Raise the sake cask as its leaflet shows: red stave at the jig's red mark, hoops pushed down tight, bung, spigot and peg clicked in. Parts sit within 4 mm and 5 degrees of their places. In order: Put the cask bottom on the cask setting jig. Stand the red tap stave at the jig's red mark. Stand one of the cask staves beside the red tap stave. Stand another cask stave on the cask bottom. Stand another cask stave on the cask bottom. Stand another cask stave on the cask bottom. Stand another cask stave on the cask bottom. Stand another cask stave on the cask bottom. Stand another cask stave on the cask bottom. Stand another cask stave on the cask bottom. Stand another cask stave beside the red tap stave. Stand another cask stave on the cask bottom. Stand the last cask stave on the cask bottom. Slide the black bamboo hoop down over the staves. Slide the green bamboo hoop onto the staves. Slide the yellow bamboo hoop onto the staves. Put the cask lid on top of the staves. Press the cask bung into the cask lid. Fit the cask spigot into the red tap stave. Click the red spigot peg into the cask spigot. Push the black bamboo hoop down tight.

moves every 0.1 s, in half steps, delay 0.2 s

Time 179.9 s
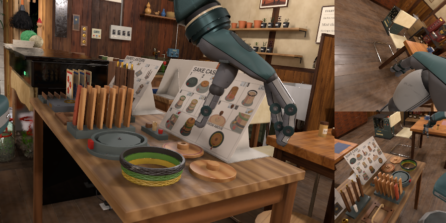C512 R531529360500600500593500462096t515488623i521606624m504606625e426446399

hold
R500498500
R500492500e500492500
R500484500e500482500
R500476500e500474500
R500470500e500468500
R500460500e500462500
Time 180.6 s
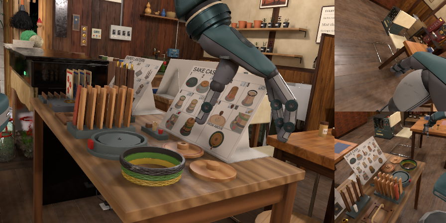C512 R531527360500600500593500462096t515488623i521606624m504606625e426444399

R500454500e499458501
R500448500e496456501
R500450500e499458501
R500458500e500460500
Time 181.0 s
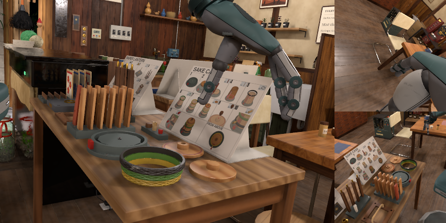C512 R531517360500600500593500462096t515488623i521606624m504606625e426433399

R500462500e500460500
R500460500e500460500
R500462500e500460500
R500460500e500460500
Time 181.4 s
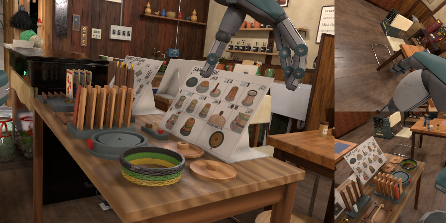C512 R531508360500600500593500462096t515488623i521606624m504606625e425427399

R500460500e500460500
R500458500e500460500
R500460500e500460500
R500462500e500460500
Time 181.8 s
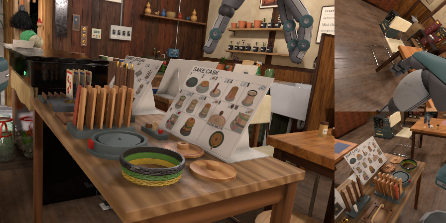C512 R531500360500600500593500462096t515488623i521606624m504606625e425418399

R500462500e500460500
R500458500e500460500
R500458500e500460500
R500460500e500460500
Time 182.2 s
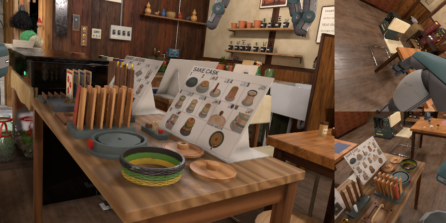C512 R531491360500600500593500462096t515488623i521606624m504606625e425409399

R500462500e500460500
R500460500e500460500
R500460500e500460500
R500462500e500460500
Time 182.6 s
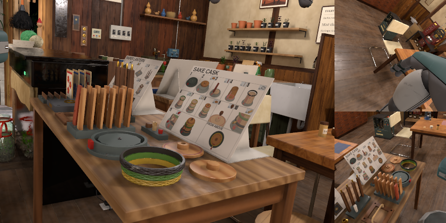C512 R531482360500600500593500462096t515488623i521606624m504606625e425400399

R500462500e500460500
R500460500e500460500
R500460500e500460500
R500458500e500460500
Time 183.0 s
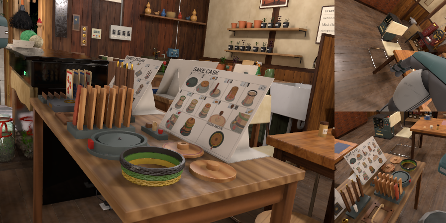C512 R531473360500600500593500462096t515488623i521606624m504606625e425392399

R500460500e500460500
R500460500e500460500
R500462500e500460500
R500460500e500460500
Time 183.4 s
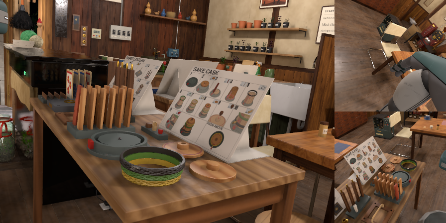C512 R531464360500600500593500462096t515488623i521606624m504606625e425383399

R500460500e500460500
R500464500e501460499
R500472500e504462499
R500480500e503472500
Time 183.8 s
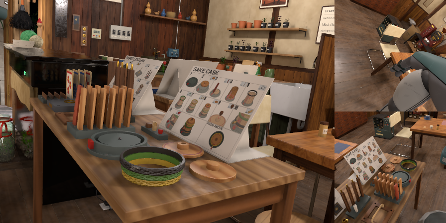C512 R531456360500600500593500462096t515488623i521606624m504606625e425374399

R500488500e500486500
hold
hold
R500510514500498500500t500502501i500498501m500498500
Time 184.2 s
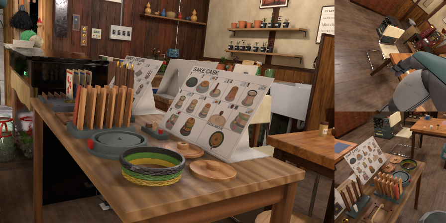C512 R531451360500600500593500462096t515488623i521606624m504606625e426368399

R501524530500494500500t500512501i500488501m500488500
R502542551499490499500t500511501
R502556568499488499500t500513500i500488500m500488500
R502568582499484499500t500511500i500489500m500488500
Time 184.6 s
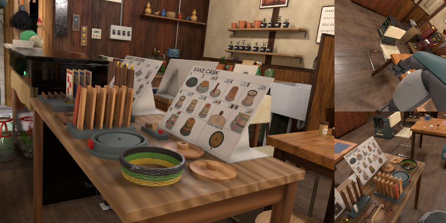C512 R531455364500600499594500465088t515495624i521597626m504599625e427368400

R503576589499482499500t500504500i500499500m500497500
R503578592499482499500t500507500i500496500m500497500
R503578595499482499500i500496500m500495500
R503578595500482497500i500496500m500495500
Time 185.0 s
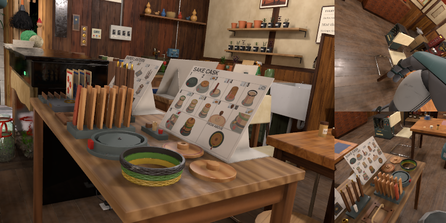C512 R531468379501600498597499475067t515506624i521587626m504588625e430369403

R503580595501482499500t499500500i500501500m500499500
R503580595500482500500t500507500i500496500m500499500
R503582592499482499500t500499500i500500499
R504584588500482497500t501506500i500496500m500497500
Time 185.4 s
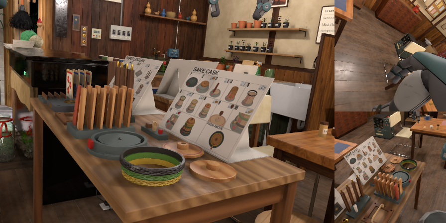C512 R532485399502600498599497489060t515510624i521585626m504585625e437374408

R506586586501484499500t500498500i501500500m500498500
R510588582501486499500i500499500m500499500
R513592579501486499500
R517596572501488499500
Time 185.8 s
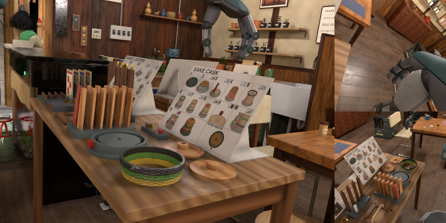C512 R533504418503600498600497502054t515514624i521582625m504583625e448383415

R517600567501490501500i500501500
R520602561501490501500
R525602557501492499500
R526604553503494500500
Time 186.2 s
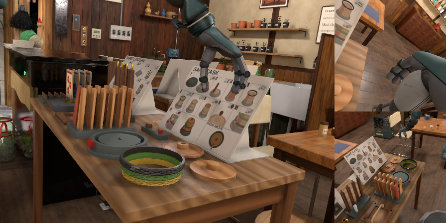C512 R536525433503600499599497511056t515511624i521582625m504583625e459399422

R523606547501494501500
R521600539
R518588530501498499500
R511564517
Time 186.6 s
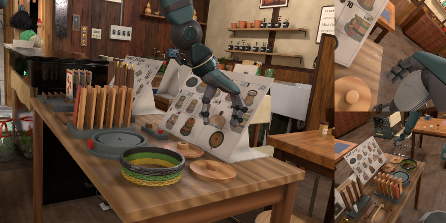C512 R542548444501600499599499517057t515511624i521583625m504583625e467421429

R507542507501500499500
R503520503
R500506500
hold
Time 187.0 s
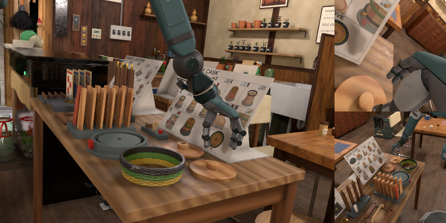C512 R544563449501600500598499518057t515511624i521583625m504583625e469437431

hold
hold
R496516501
R491534506500498500500
R489550505
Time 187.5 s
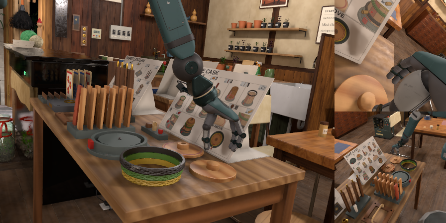C512 R544564449502600500598498518057t515511624i521583625m504583625e469437431

R491556506500498500500
R494550503
R497536500
R499518499
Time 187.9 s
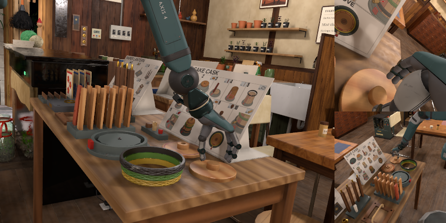C512 R542574450501600500598499519057t515511624i521583625m504583625e469446432

hold
hold
R500508500t500499500
hold
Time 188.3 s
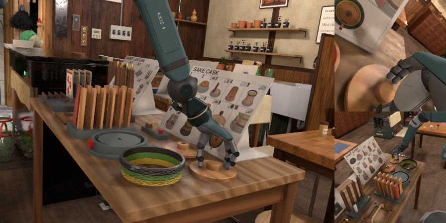C512 R542578450501600500598499519057t515511624i521583625m504583625e468451432

hold
Rt501505500i500495500m500495500
hold
Ri500495500m500495500
Ri500495500m500495500
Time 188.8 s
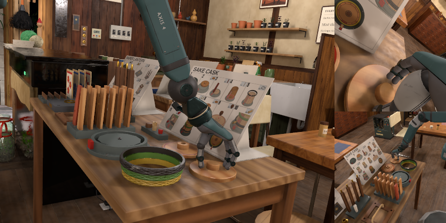C512 R542578450501600500598499519057t515511624i521582625m504582625e468451432

Rt500505500i500495500m500495500
Ri500495500m500495500
Rt501501500i500495500m500495500
Ri500495500m500495500
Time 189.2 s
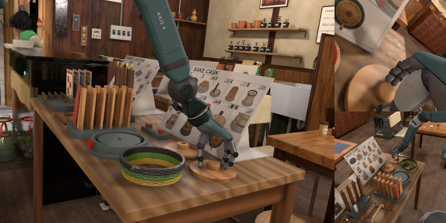C512 R542578450501600500598499519049t515512624i521575625m504576625e468451432

Ri500495500m500495500
Ri500495500m500495500
Ri500495500m500495500
Ri500494500m500495500
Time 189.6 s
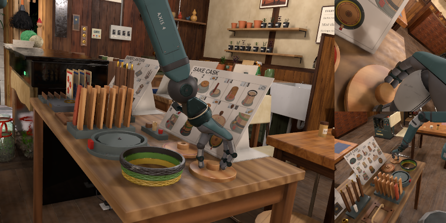C512 R542578450501600500598499519044t514511624i521570625m504569625e468451432

Ri500494500m500495500
Ri500493500m500495500
Ri500492499m500500499
Ri500492499m500501499
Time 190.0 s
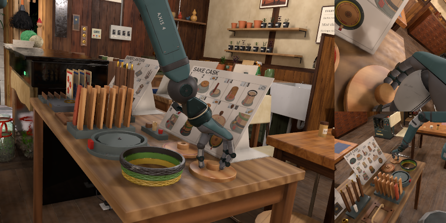C512 R543577450502600500598498519040t515511624i521568626m504564626e468451432

R494508497i500492499
Rt500505500i500496499m500499500
Rt500512499i499493497m500497499
Rt501517498i499490496m500495499
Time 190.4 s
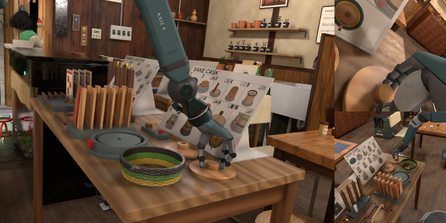C512 R543577450502600501598497519036t515512624i521562626m504564625e468451432

Rt501518498i499488496m500495499
Rt501516498i499487496m500494499
hold
Ri499486496
hold
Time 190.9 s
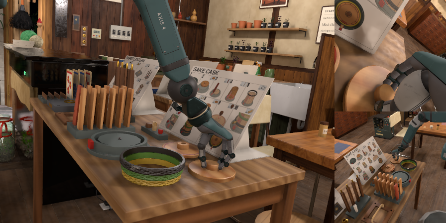C512 R542577450502600500598498519028t515518624i521561626m504561625e468451432

R497504497
R497490497
R499468493499500501500
R506436480496498504500
R502420473494498506500
R460436497494494506500
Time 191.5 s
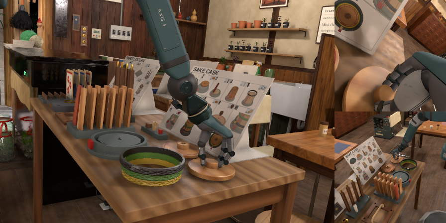C512 R542575450501600500598499519028t515517624i521560626m504560625e469447432

R415460530496488504500
R393478551499486501500
R390486559500486500500
R390490562503486500500t501517497i500489496
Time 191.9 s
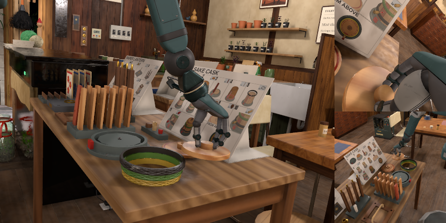C512 R534561449498600496597503524028t515517624i521560626m504560625e468430433

R389492563503484500500
R389494566503482500500
R390492565503482500500
R390494565503480500500
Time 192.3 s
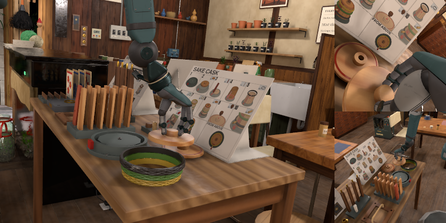C512 R510559462500600498594501535028t515517624i521560626m504560625e464421442

R390496565503478500500
R397502558503478500500
R410510551503480500500
R439522534503486500500
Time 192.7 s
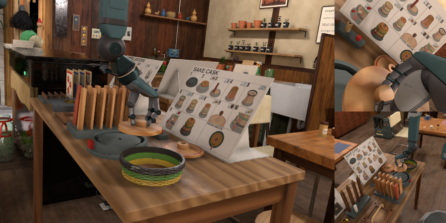C512 R487557475501600500587499549028t514517624i521560626m504560625e457417455

R466526519501492501500
R487518510
hold
R497500503
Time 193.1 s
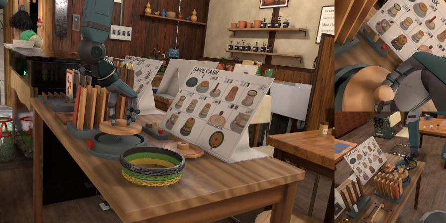C512 R473561483501600501581499558028t514517624i521560626m504560625e453421463

R499498501
hold
hold
R501518501499498499500t503517497
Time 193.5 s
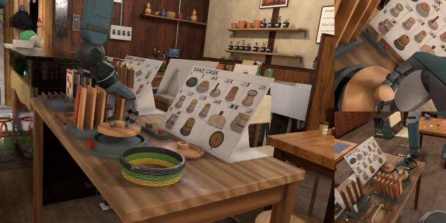C512 R472562483501600501581499558028t514517624i521560626m504560625e453422464

R503536503497496497500
R503538503499496499500
R501528501
R500514500
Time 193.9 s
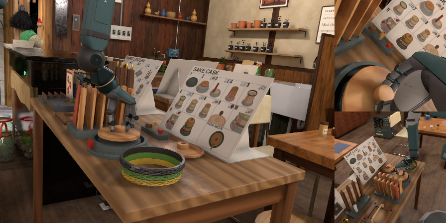C512 R473567484502600500580499560028t515517624i522560626m504560625e453426465

hold
hold
Rt501508499i499494498m500498499
Rt501500500i500501500m500499500
Rt500498500i500502500m500502500
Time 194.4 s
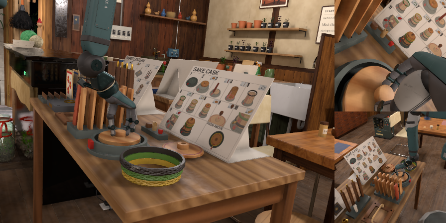C512 R473569484502600500580499560029t515517624i521561626m504561625e454429465

R499504499t500496500i500504500m500504500
Rt500491500i500516500m500513500
Rt501484500i500526499m500520500
Rt501484499i500526498m500518500
Rt501487499i499519497
Ri500501500
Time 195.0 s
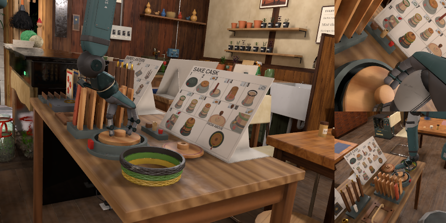C512 R473570484502600500580499560049t515510624i521575626m504573625e454429465

Rt500505500i500494501
Ri500492502
Rt500508501
Rt500508501
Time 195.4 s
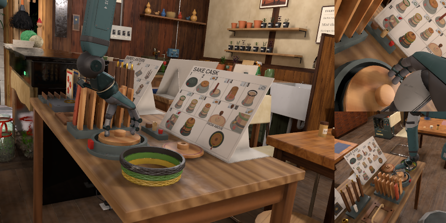C512 R473570484502600500580499560071t516499624i521587624m504582625e454429465

hold
Rt500507500
hold
R503502500t500502500
Rt500507500i500495500m500497500
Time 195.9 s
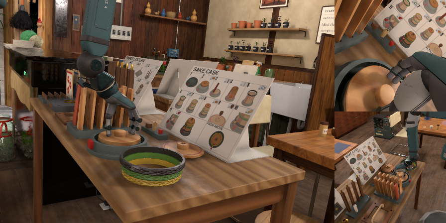C512 R473570484502600500580499560062t515506624i521584625m504583625e454429465

Rt500513500i500491500m500495500
Rt501518499i500489499m500494499
Rt501514499i500494499m500497499
Rt500507500i500501500m500501500
R501492501t500492501i500510501m500505501
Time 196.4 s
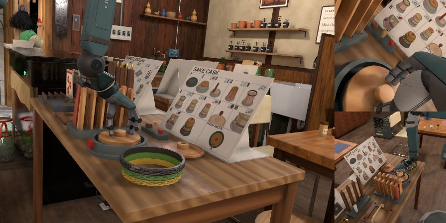C512 R473570484502600499580499560044t515517624i521574625m504578625e454429465

R501474501t500490501
R500446500t500489500i500506500
R499418499499500501500t500497500
R494396503493498510500
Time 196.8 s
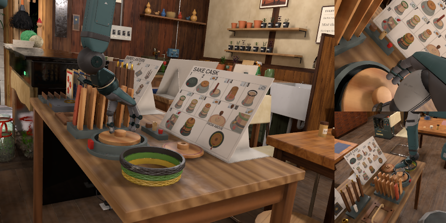C512 R473564484502600500580499560058t515510625i521583626m504582625e453423465

R487384507484498521500t500502500
R481388512477496531500
R474400517470494541500
R473420515471496539500
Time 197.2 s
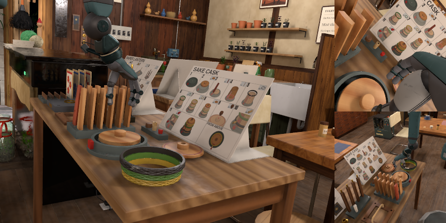C512 R471543484492599492579511561058t515510625i521583625m504583625e447404461

R480444511478498529500
R489468508486498517500
R496486504494498508500
hold
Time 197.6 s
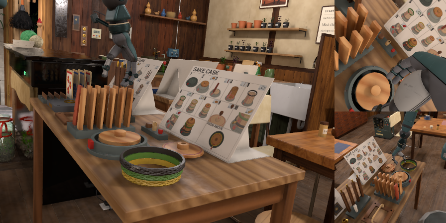C512 R465528486469592475571540558058t515510625i521583625m504583625e437388458

hold
hold
B500500506
B500500517
R500500500500500500500 B500500529
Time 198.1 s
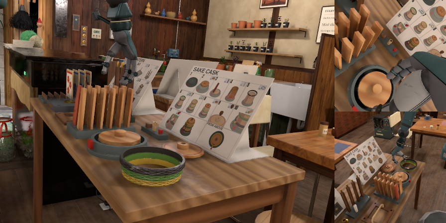C512 R465527487468591473570542558058t515510625i521583625m504583625e436387458

R499500501 B500500540
R499500501 B500500550
B500500559
B500500566
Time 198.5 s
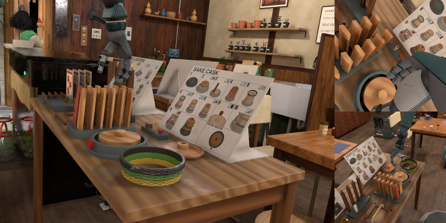C512 R459527494470591471565542563058t515510625i521583625m504583625e432387463

B500500571
R499500501 B500500575
B500500577
B500500578
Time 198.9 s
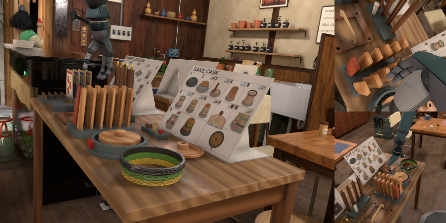C512 R441527509476591465551542575058t515510625i521583625m504583625e421387474

B500500576
B500500572
B500500566
B500500558
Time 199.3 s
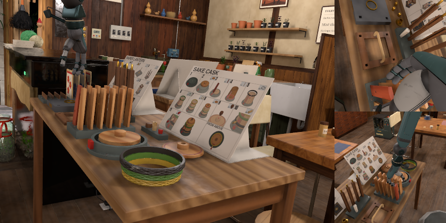C512 R416527523485591461532542585058t515510625i521583625m504583625e405387484

B500500550
R501500499 B500500541
B500500530
B500500518
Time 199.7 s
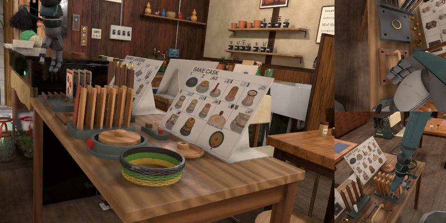C512 R395527530492591459517542589058t515510625i521583625m504583625e392387489

R503498500 B499500505
B491500489
R501500499 B477501471
B463501454
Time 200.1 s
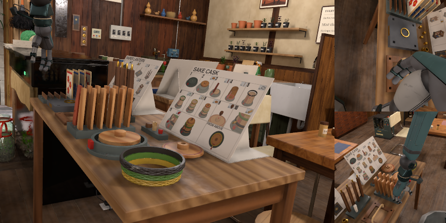C512 R388527531495591458511542590058t515510625i521583625m504583625e387387490

R499496493 B453502444
B448503438
B450503439
B457502449
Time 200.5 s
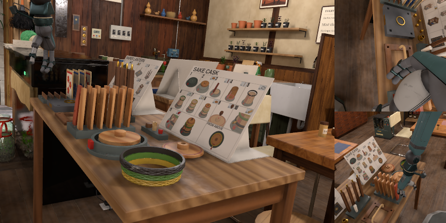C512 R394527516490591459522542588058t515510625i521583625m504583625e388387476

B468501463
B483501480
R501502504 B497500489
B508500484
